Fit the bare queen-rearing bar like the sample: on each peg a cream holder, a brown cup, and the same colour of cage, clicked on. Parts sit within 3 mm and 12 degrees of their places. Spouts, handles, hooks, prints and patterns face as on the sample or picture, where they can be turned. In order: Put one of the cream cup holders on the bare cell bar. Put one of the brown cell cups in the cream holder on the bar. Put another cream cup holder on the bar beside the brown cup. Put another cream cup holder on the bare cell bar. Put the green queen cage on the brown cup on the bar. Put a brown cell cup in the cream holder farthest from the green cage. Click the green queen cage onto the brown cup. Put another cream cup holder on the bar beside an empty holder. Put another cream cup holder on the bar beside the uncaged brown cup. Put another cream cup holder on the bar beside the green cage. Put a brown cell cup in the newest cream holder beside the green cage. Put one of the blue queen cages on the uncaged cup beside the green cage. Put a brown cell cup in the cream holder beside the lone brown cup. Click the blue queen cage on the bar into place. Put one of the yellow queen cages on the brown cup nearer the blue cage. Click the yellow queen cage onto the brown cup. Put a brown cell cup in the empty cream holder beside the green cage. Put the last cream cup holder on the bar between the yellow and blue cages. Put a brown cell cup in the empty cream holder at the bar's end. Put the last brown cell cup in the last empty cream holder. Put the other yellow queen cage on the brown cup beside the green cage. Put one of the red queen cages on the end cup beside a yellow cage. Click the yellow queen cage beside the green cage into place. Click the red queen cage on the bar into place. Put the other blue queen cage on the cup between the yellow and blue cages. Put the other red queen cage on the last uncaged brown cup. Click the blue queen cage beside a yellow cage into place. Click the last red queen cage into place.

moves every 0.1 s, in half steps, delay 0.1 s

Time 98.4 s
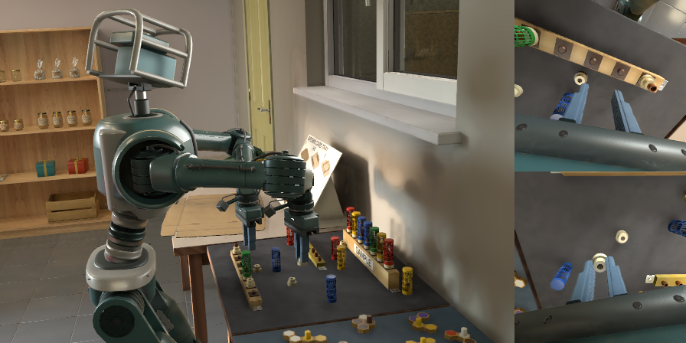C514 R522646606501600500458500591017e512572534 L490654649500600500470500595035e480589723

R399504461499474503500 L516536475499516498500
R401512460499474503500 L508530489
R418524467501478502500e485510476 L501516497
R441536475500486500500 L500506500500500500500
R467536486500492500500
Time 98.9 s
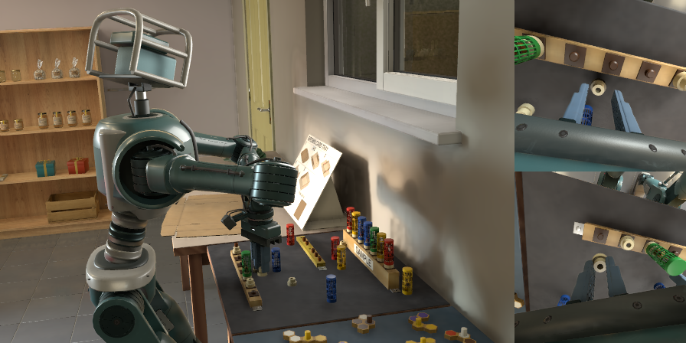C514 R499648597500600500439500579017e507573524 L493662644500600500481500598035e484593716

R485532494
R497518499
hold
hold
hold
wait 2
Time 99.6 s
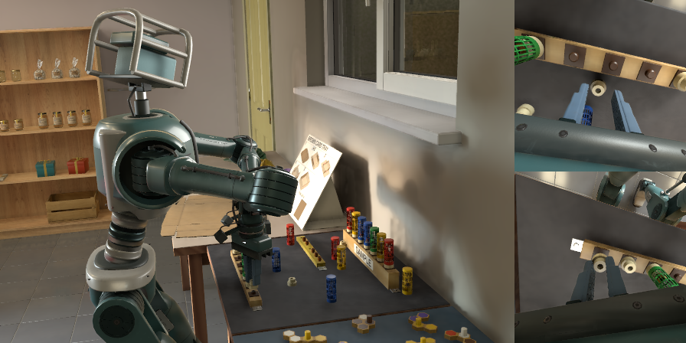C514 R493656594500600500435500576017e506577524 L493663644500600500481500598035e484593716

R503500501
hold
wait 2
R498502501
R497506499 L501504497
R497508499 L503508496
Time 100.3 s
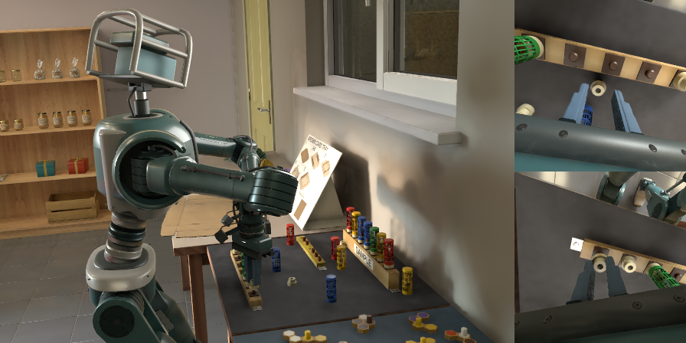C514 R493656594500600500435500576017e506577524 L493663644500600500481500598035e484593716

R499508498 L501508497
R500510500 L501508497
R500510500 L501508497
R498508501 L500508500
R498508501 L500508500
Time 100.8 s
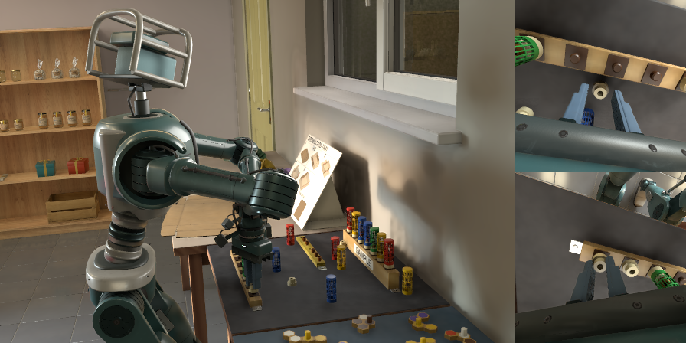C514 R493658594500600500435500576017e506578524 L494665643500600500481500598035e484594715

R500510500 L500508500
R500512500
R500512500
R500512500
R500512500
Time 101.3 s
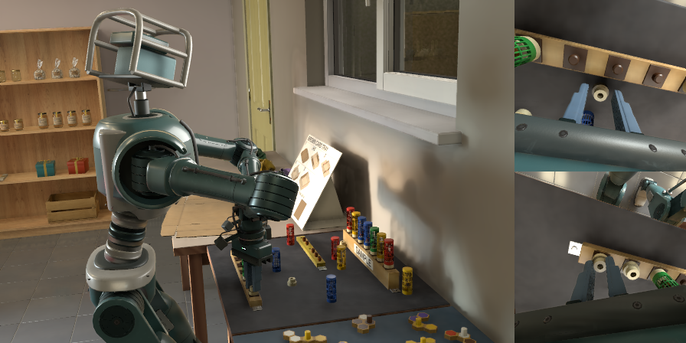C514 R493660594500600500435500576017e506580524 L494666643500600500481500598035e484595715

hold
hold
R500500500
hold
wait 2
R500500500500500500518 L500500500500500500478
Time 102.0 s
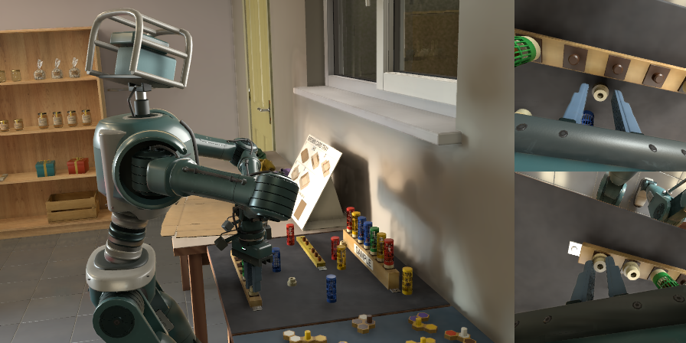C514 R493660594500600500435500576017e506580524 L494666643500600500481500598035e484595715

hold
hold
hold
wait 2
R500494500 L499494503500500500495
R501478502 L497478504500496500500
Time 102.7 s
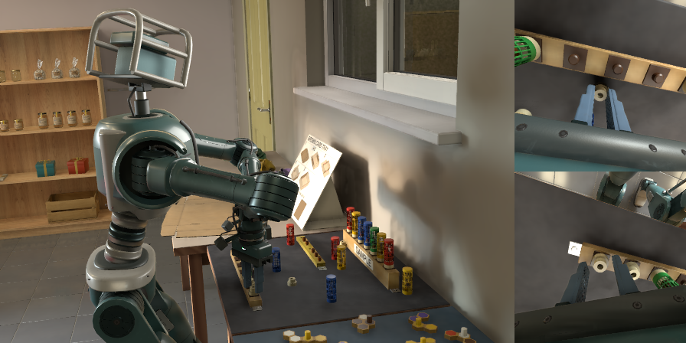C514 R493660594500600500435500576035e506580524 L494666643500600500481500598017e484595715

R507464508500504500500 L491462509500490500500
R522460520500512500500 L480452518500480500500
R537464535498522501500 L473450526501470502500
R552474549498530501500 L472448529501468502500
R558486553500532500500 L476454527500470500500
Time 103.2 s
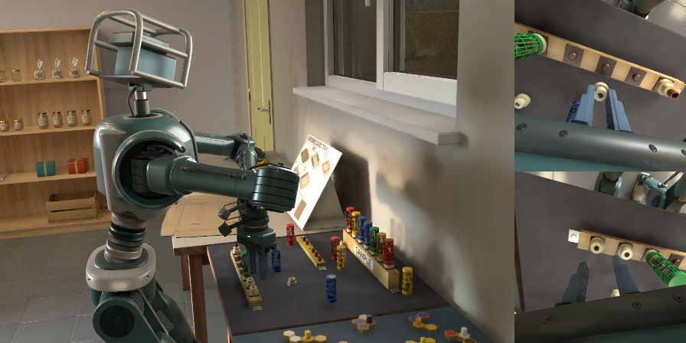C514 R497652598500600500442500582035e508575527 L490656646500600500468500595017e482591720

R553496547500530500500 L479470520500476500500
R549508544500530500500 L482484517501480502500
R549526544499530498500 L481498519501478502500
R549538544499528498500 L479510520500476500500e481502519
R543542541500524500500 L477524521500478500500
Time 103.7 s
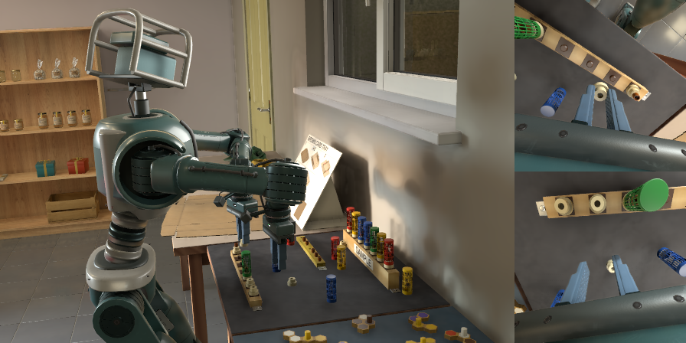C514 R511652611500600500468500595035e513577539 L484649652500600500446500584017e477589727

R531540528502518499500 L482532517500482500500
R518534516502510499500 L489532508500488500500
R506522506 L496524502
R501512502 L500512500
hold
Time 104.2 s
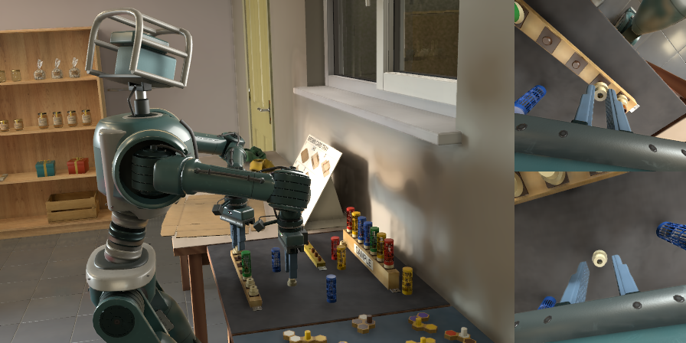C514 R518662618500600500482500598035e515583546 L480656656500600500435500576017e473592730

hold
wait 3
R501502497 L500502500
R503506496 L500506500
R504510498 L499508498
R502512499 L499508498
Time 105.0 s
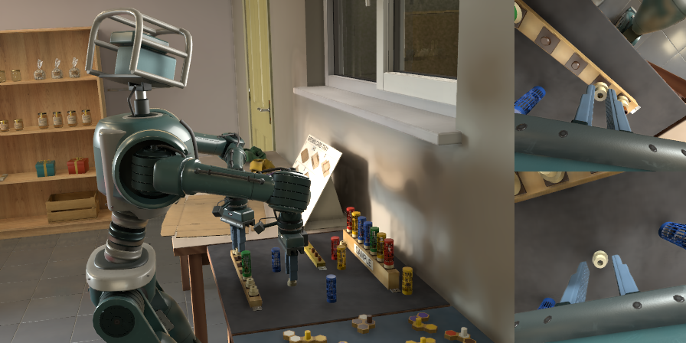C514 R518663617500600500481500598035e515584546 L480657656500600500435500576017e473593730

R500510500 L500508500
R500510500 L500508500
L500510500
R500504500 L500512500
L500512500
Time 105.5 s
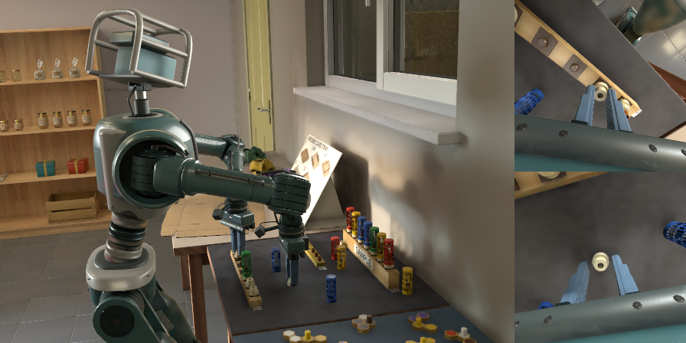C514 R519665617500600500481500598035e514585546 L480659656500600500435500576017e473594729

L500510500
L500510500
L500512500
L500512500
R500500500
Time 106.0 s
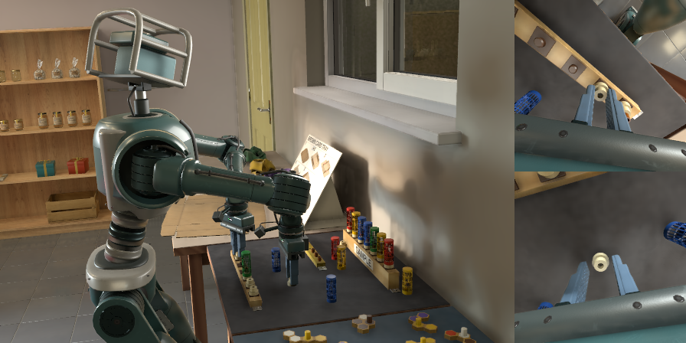C514 R519665617500600500481500598035e514585546 L480661656500600500435500576017e472595729

hold
hold
L500500500
hold
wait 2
R500500500500500500478 L502500499500500500510
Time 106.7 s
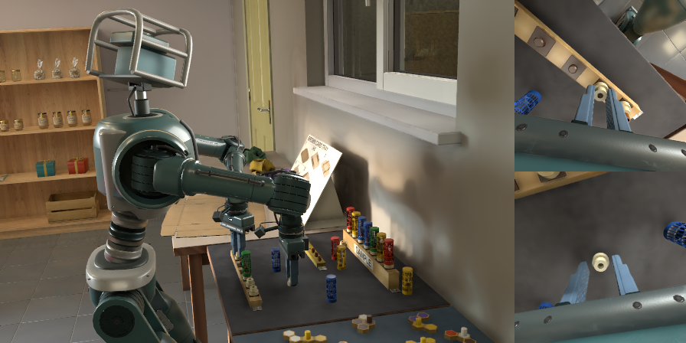C514 R518665617500600500481500598035e514585546 L480661656500600500435500576017e472595729

hold
L500500500
hold
hold
hold
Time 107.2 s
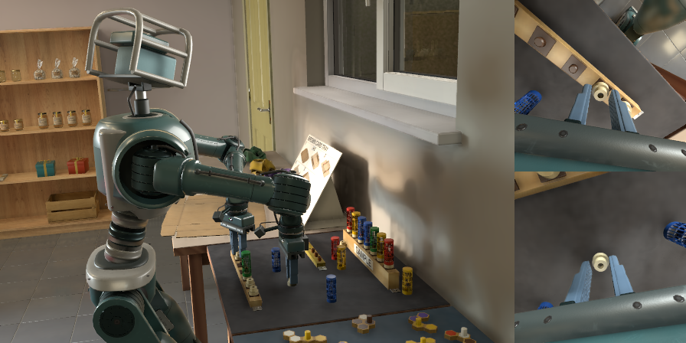C514 R518665617500600500481500598027e514585546 L480661656500600500435500576027e472595729

hold
hold
R498494501 L500494500
R495478503500498500495 L503476501
R483456507499492498500 L513460507500504500500
R463438516500484500500 L536456519500510500500
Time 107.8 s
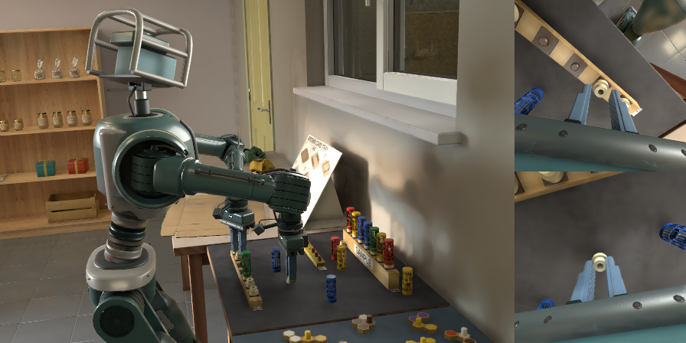C514 R518662618500600500480500598017e515584546 L481657656500600500436500577027e472594730

R445428525500474500500 L560462531500518500500
R434424529498470501500 L582476542500522500500
R430430531498468501500 L595488549500526500500
R431442528500468500500 L599494553500528500500e496476509
R435456526501470502500 L599498553502528499500e504480500
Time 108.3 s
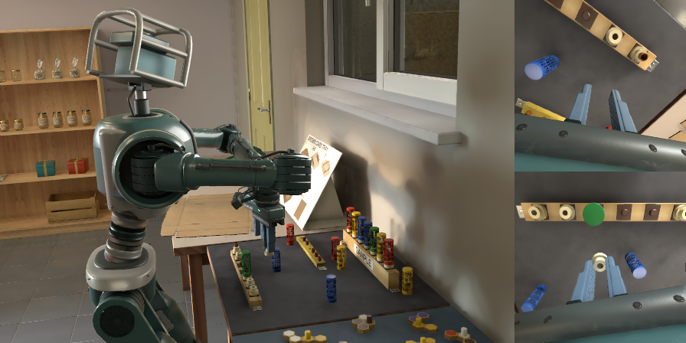C514 R503645624500600499459501591017e516575551 L497650665499600500449500586027e471586734

R444476523501476502500 L596500550501528497500e507486496
R452502521500478500500 L594506547499526498500e510496493
R464530517500482500500 L586516545500524500500e516504484
R470552512501486502500 L576528539502522499500e519508481
R477566508501490502500 L564536534502520499500e516510482
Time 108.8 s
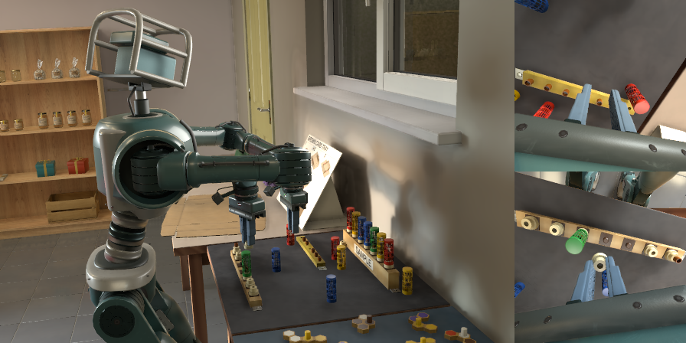C514 R488643630500600499438501579017e517574562 L525652679499600500473500596027e473583732

R483564507500494500500 L547538524499514498500
R491548505 L526536515499508498500
R498528501 L510526506
R499512498 L503512501
hold
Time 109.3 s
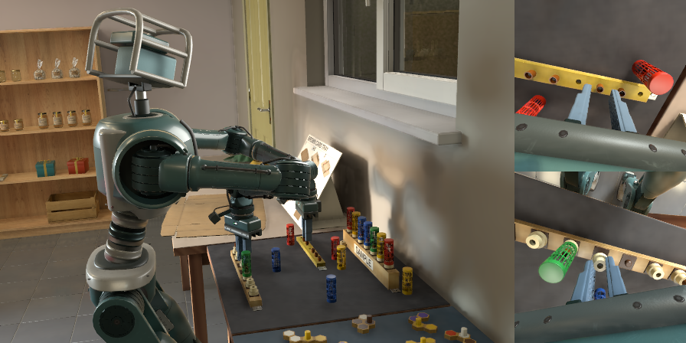C514 R485656631500600500436500576017e517582566 L533660684500600500482500598027e476587729

hold
R500500500
R500502500 L498504501
R501506502 L497508499
R501508502 L499510498
R500508500 L500510500
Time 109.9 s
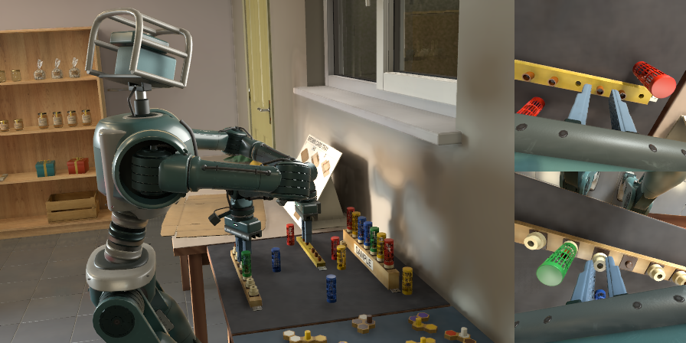C514 R486657631500600500436500577017e517583566 L533661684500600500482500598027e476587729

R500508500 L500510500
R500508500 L500508500
R500508500 L500508500
R500510500 L500510500
R500512500
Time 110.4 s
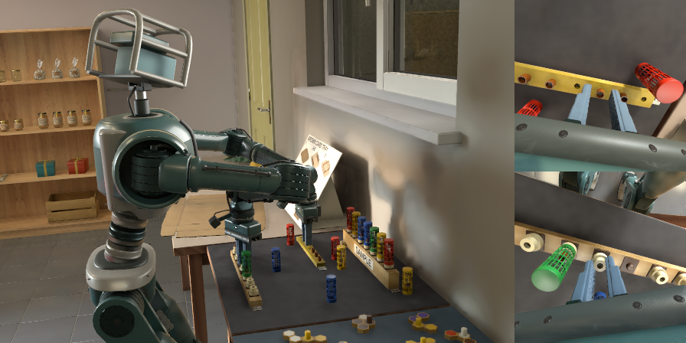C514 R486659631500600500436500576017e517584566 L533664684500600500482500598027e476589728

R500512500
R500514500
R500514500
R500512500
hold
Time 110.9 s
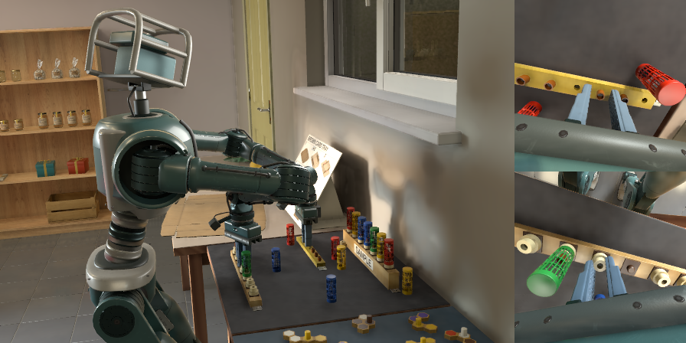C514 R485660631500600500436500576017e516585566 L533664684500600500482500598027e476589728

hold
R500500500
hold
L500500500
hold
R501500502500500500524 L500500500503500501481
hold
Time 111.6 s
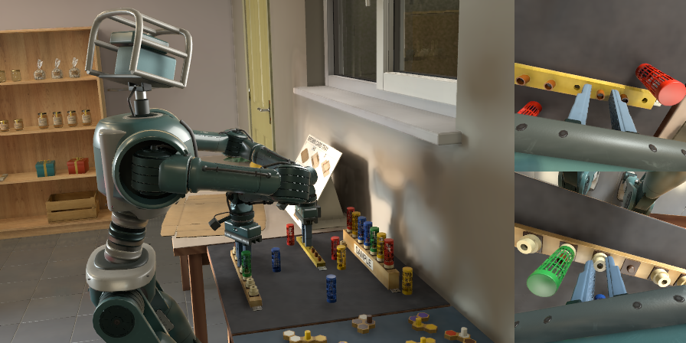C514 R485660631500600499436501577017e516585566 L533664684500600500481500598026e476589728

L500500500500500500500
hold
hold
hold
R499494498 L500494500
R499476498 L500480500
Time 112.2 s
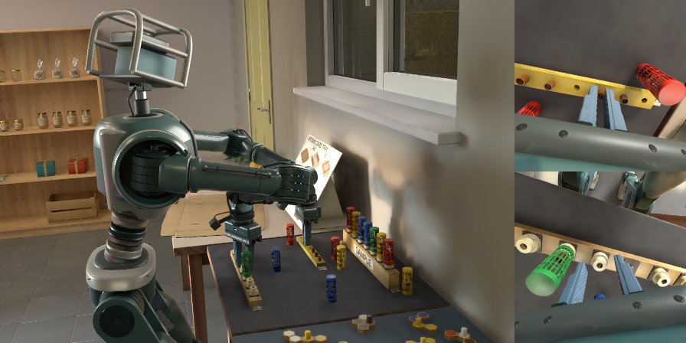C514 R486660632500600499436500577041e516585566 L533664684500600500482500598010e476589728

R502454499 L499460498
R503430501 L493444492500498500500
R507420496 L482442480500494500500
R520428487500504500500 L462452459500488500500
R538446473500510500500 L445464441500484500500
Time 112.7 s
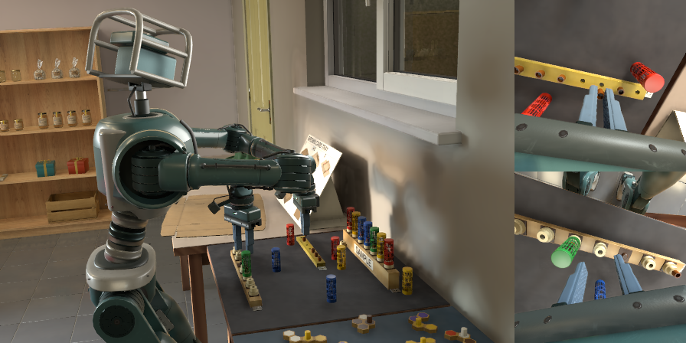C514 R486646631500600500436500577041e517577564 L531654682500600500480500598010e475585730

R560474456500516500500 L438478431501480502500e508492493
R577496445500520500500 L436488428501480502500e512496489
R589506438500522500500 L431492424500478500500e516504482
R591508437499522498500 L429494425500478500500e521506475
R590508435499524498500 L428496423498478501500
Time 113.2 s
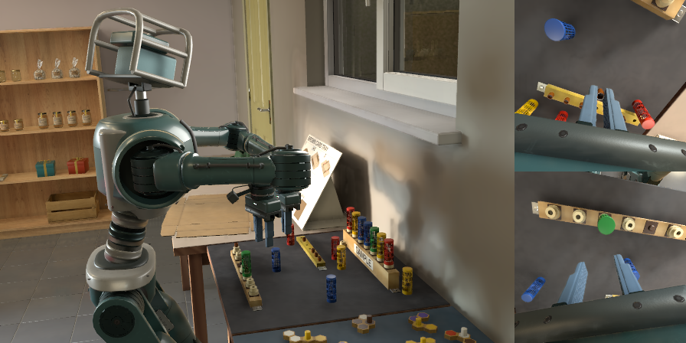C514 R503639619500600500448500585041e515572546 L515648664500600501463499593010e478583728

R588508436500524500500 L428496423498478501500
R590510435498524501500 L428494423500478500500
R590510435498524501500 L429496425500478500500
R589508438499522498500 L433498427498478501500
R581512444499520498500 L440506435501480502500e529516441
